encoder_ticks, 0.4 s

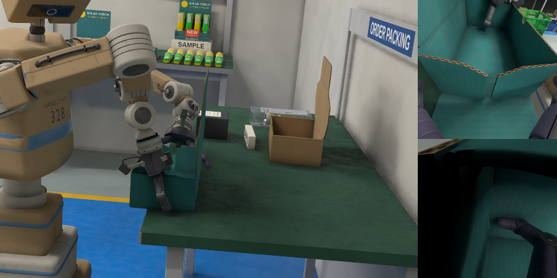R joints 119 5 -118 118 -69 -8 109, 404 -144 784, 37 -11 -92, 2 99 -11, 28, tips 0 -24 130, 0 21 130. L joints 78 55 -90 100 -31 37 150, 391 128 820, -6 -91 -40, -99 1 14, 126, tips 0 98 129, 0 -97 132. Torso joints 351. Base. Camera 488 -1576 1347, 0 97 -26, 100 2 8
3405,2106,704,3389,1258,1959,3292,28,0,-24,130,0,21,130,2933,2679,1028,3189,1696,2472,3759,126,0,98,129,0,-97,132,351,0,0,2048

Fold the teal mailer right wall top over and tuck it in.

3434,2128,727,3426,1253,1962,3307,29,0,-23,130,0,23,130,2933,2679,1028,3189,1696,2472,3759,126,0,98,129,0,-98,131,351,0,0,2048
